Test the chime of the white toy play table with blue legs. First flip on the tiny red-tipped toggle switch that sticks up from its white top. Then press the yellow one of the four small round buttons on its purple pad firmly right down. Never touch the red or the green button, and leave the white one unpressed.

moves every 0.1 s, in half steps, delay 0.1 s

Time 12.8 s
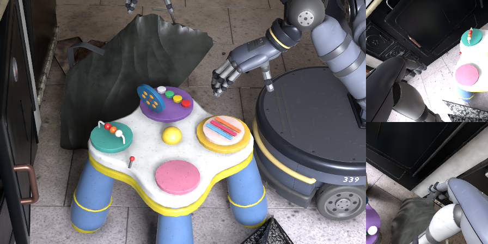C540 R480721637500600500400500498096t515488623i521606624m504606625r487607622l472604602e534699709 L537700520500600500600500502096t515512623i521394624m504394625r487393622l472396602e619704502

hold
Lt507496501i500497499m500499500
Lt537474501i501491496m500491499r500496499
Lt558443487i503475486m500478495r499487495l497496497
Lt550418467i505470479m500461483r497472485l494491493
Lt510412453i505470475m500465479r496469480l490484486
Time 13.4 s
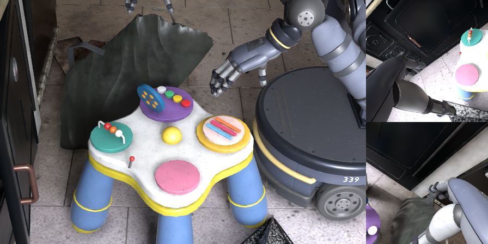C540 R480721637500600500400500498096t515488623i521606624m504606625r487607622l472604602e534699709 L537700520500600500600500502089t552488624i522385620m504383624r487388620l471395602e619704502

Lt485439464i503484485r496479484l491484485
Lt480469481i501495495m500491491l494492492
Lt488490495i499503503m500498499
Lt496505505i493527521m500519514r500511509l499501501
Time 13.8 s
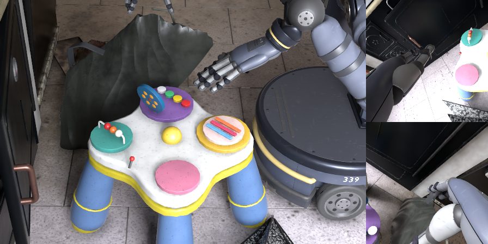C540 R480721637500600500400500498096t515488623i521606624m504606625r487607622l472604602e534699709 L537700520500600500600500502033t563401577i527358599m504348603r483358601l462381590e619704502

Lt492521512i490559528m500574520r503553521l502523512
Lt483535511i492579520m501602486r506591498l510562506
Lt471544500i497562506m502580456r507585458l515575477
Lt473536494m501536457r505547450l512551456
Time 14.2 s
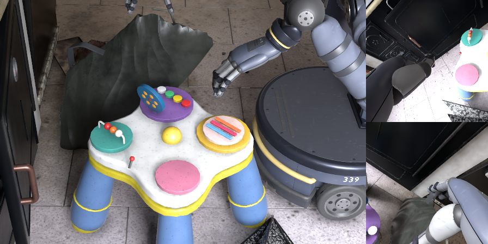C540 R480721637500600500400500498096t515488623i521606624m504606625r487607622l472604602e534699709 L537700520500600500600500502000t550418588i516414628m504421621r486413620l466410605e619704502

Lt482523494
Lt490511496m501501496
Lt497502498m501501498r500500495l501500496
Lt497502498i501506498m501500496
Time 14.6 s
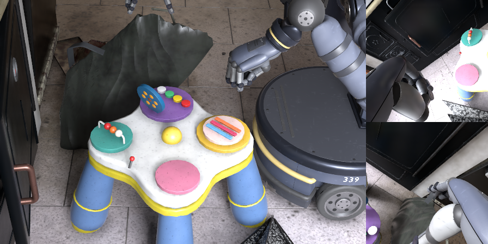C540 R480721637500600500400500498096t515488623i521606624m504606625r487607622l472604602e534699709 L537700520500600500600500502000t524454582i517447626m506456579r490460570l478461561e619704502

Lm500500496e490510503
Le483514504
Li500502500e485518505
L489512506499498502500i500502500
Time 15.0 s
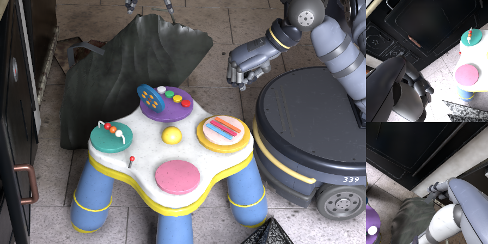C540 R480721637500600500400500498096t515488623i521606624m504606625r487607622l472604602e534699709 L537700520500600500600500502000t521455580i517452624m506456574r490460567l478461560e617706502

L477528515500498506500i499500500
L461548523498496510500i500499500
L448562529498492512500e496530509
L440570533497492514500e494532510
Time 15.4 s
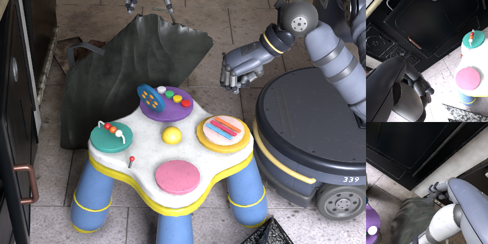C540 R480721637500600500400500498096t515488623i521606624m504606625r487607622l472604602e534699709 L532706523496600500600504504000t521456580i517453624m506456574r490460567l478461560e617709504

L438574534499492514500i500501500
L437574536499492514500i500502500
L437574536498492516500i500501500
L437574536498492516500
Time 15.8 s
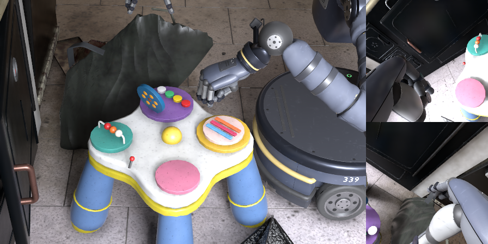C540 R480721637500600500400500498096t515488623i521606624m504606625r487607622l472604602e534699709 L519721530487599497599513510000t521456580i517453624m506456574r490460567l478461560e615714505

L437576536498490516500i500499500e469552524
L435574535498490516500
L435574535498492516500
L443568531497490518500
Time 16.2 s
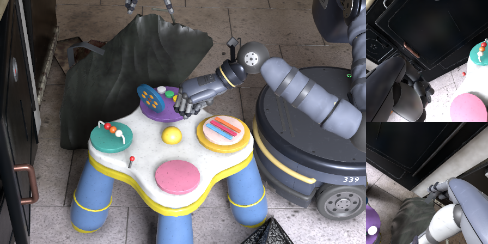C540 R480721637500600500400500498096t515488623i521606624m504606625r487607622l472604602e534699709 L505737537477597495596524516000t521456580i518454624m506456574r490460567l478461560e609723510

L450562530498488521500i500498501
L448562529497490518500
L443568531498494512500
L443568531500496506500
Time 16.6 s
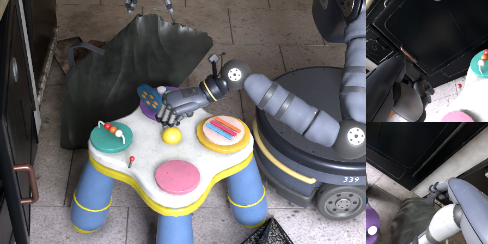C540 R480721637500600500400500498096t515488623i521606624m504606625r487607622l472604602e534699709 L493751543465593491591536522000t521456580i518453624m506456574r490460567l478461560e603738521

L445564530500498504500
L456550524499498504500
L470534516499498504500
L484518509
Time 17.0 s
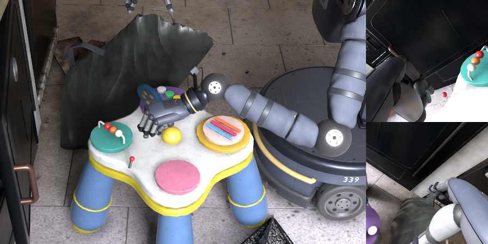C540 R480721637500600500400500498096t515488623i521606624m504606625r487607622l472604602e534699709 L482764549462592490589539523000t521456580i518452625m506456574r490460567l478461560e596746532

hold
hold
hold
hold
L500522500
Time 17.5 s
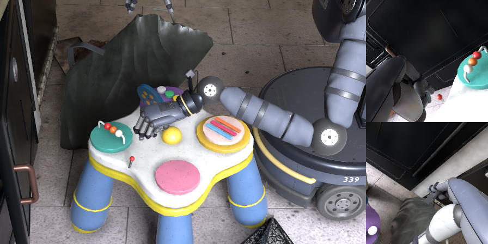C540 R480721637500600500400500498096t515488623i521606624m504606625r487607622l472604602e534699709 L479767551461592489588540524000t521456580i518452625m506456574r490460567l478461560e595748535

L500546500
L500562500
L500564500
L495558496
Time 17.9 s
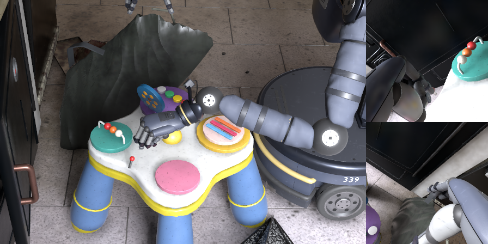C540 R480721637500600500400500498096t515488623i521606624m504606625r487607622l472604602e534699709 L479776550461592489588540524000t521456580i518452625m506456574r490460567l478461560e596750537

L490546487
L484522481
L480502475
L478490474
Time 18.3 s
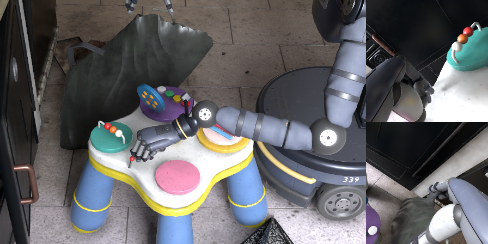C540 R480721637500600500400500498096t515488623i521606624m504606625r487607622l472604602e534699709 L477784547461592489588540524000t521456580i518452625m506456574r490460567l478461560e596752540

L479488477
L481482478i499496501
L484474481e485482483
L492452488i499497501e489480479
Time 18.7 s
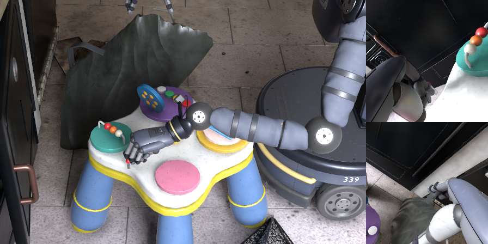C540 R480721637500600500400500498096t515488623i521606624m504606625r487607622l472604602e534699709 L473781543461592490588540524000t521456580i518454624m506456574r490460567l478461560e593749538

L501436498e493480478
L511432517e500486483
L521438534500502500500
L532458549500510496500
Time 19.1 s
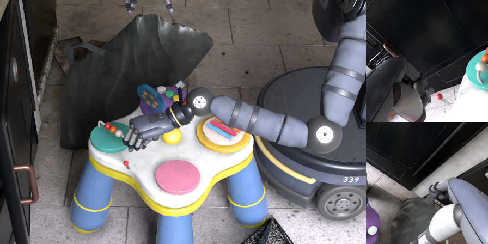C540 R480721637500600500400500498096t515488623i521606624m504606625r487607622l472604602e534699709 L473769544461591490588540524000t521456580i517453624m506456574r490460567l478461560e591745533

L541476561499518491500
L550484575500524489500
L557486586500524489500
L559484592500522489500
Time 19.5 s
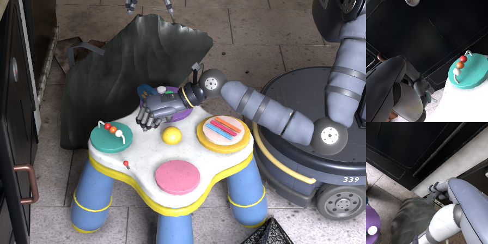C540 R480721637500600500400500498096t515488623i521606624m504606625r487607622l472604602e534699709 L483763559465594494593535511000t521456580i517452624m506456574r490460567l478461560e594744531

L559484592501522487500
L556486593501526487500e493494497
L551488595501530486500
L541492598501526487500
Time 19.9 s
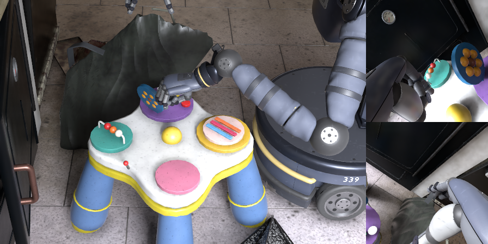C540 R480721637500600500400500498096t515488623i521606624m504606625r487607622l472604602e534699709 L496760578473596499596527494000t521456580i517452624m506456574r490460567l478461560e594744530

L533496603502518490500
L521500607501516492500
L511508605501516492500
L503524591500516494500
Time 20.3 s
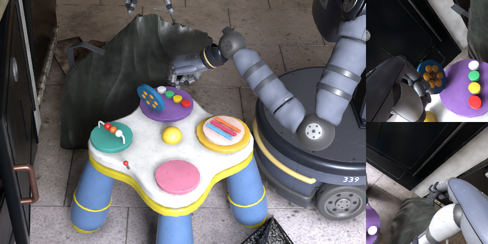C540 R480721637500600500400500498096t515488623i521606624m504606625r487607622l472604602e534699709 L502760601480598503596521480000t521456580i517452624m506456574r490460567l478461560e588747538

L500538571500512496500
L499544542
L499540519501502498500
L500524504
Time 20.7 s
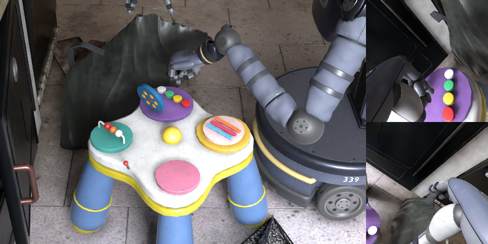C540 R480721637500600500400500498096t515488623i521606624m504606625r487607622l472604602e534699709 L502768614483598504595517474000t521456580i517452624m506456574r490460567l478461560e584751548

L500508500
hold
hold
L498516499
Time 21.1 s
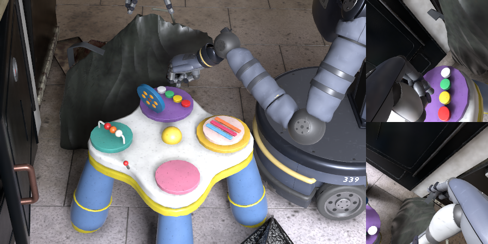C540 R480721637500600500400500498096t515488623i521606624m504606625r487607622l472604602e534699709 L502770614484599504595517473000t521456580i517452624m506456574r490460567l478461560e585752548

L497534501
L497542501
L499540502
L500534500
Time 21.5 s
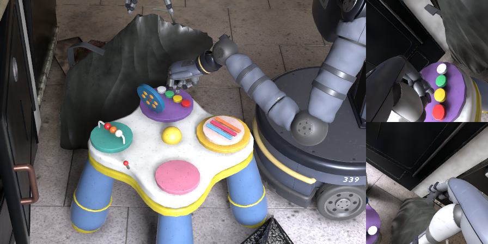C540 R480721637500600500400500498096t515488623i521606624m504606625r487607622l472604602e534699709 L502776614484599504595517474000t521456580i517452624m506456574r490460567l478461560e586753549

L500526500
L500522500
L502520501
L502514501
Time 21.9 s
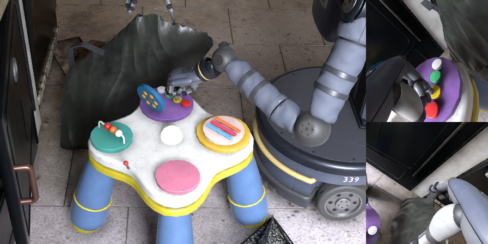C540 R480721637500600500400500498096t515488623i521606624m504606625r487607622l472604602e534699709 L501781614483598505595518474000t521456580i517453624m506456574r490460567l478461560e589754549

hold
hold
L502488501i500498501
L502462501
L500426500e471484491
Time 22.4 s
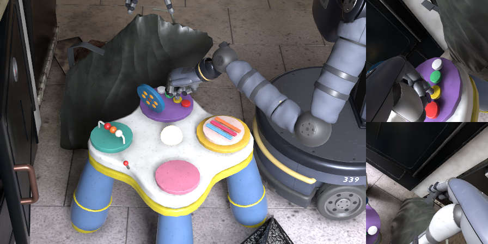C540 R480721637500600500400500498096t515488623i521606624m504606625r487607622l472604602e534699709 L502781614483598505595517474000t521456580i517452625m506456574r490460567l478461560e589754549

L505404498e463478490
L515396495e466478489
L529400492i500501500
L543408489
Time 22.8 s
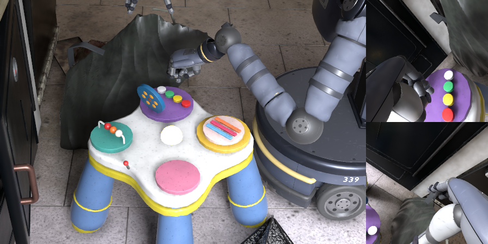C540 R480721637500600500400500498096t515488623i521606624m504606625r487607622l472604602e534699709 L503763614483598505595517474000t521456580i517451625m506456574r490460567l478461560e582750547

L551420485
L546440488
L533460492
L517480496
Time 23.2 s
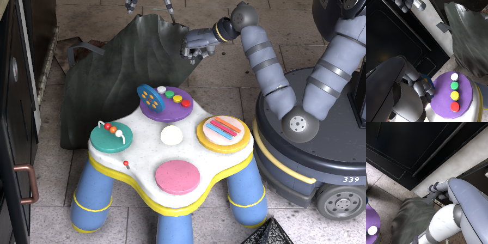C540 R480721637500600500400500498096t515488623i521606624m504606625r487607622l472604602e534699709 L513746611483598505595518474000t521456580i518453624m506456574r490460567l478461560e579747545

L505492498
hold
hold
hold
